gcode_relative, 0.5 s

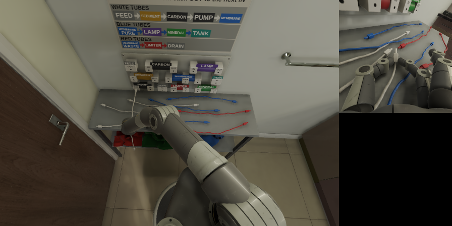R 510 411 800, 76 -52 -39, -47 -85 23, 9, tips 0 -17 175, 30 94 177, 0 15 178, -30 96 175. Base. Head 22 60. Camera 2 182 1780, 47 19 -86, 37 -93 0

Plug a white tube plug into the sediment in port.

G91 G1 X-1.0 Y-2.4 Z92.8 A6.8 B5.2 C-1.8 S0.0
M100 (thumb) 0.0 16.0 -8.6
M100 (index) 0.0 1.2 -0.4
M100 (middle) 0.0 -22.6 -14.8
M100 (ring) 0.0 1.0 -0.6
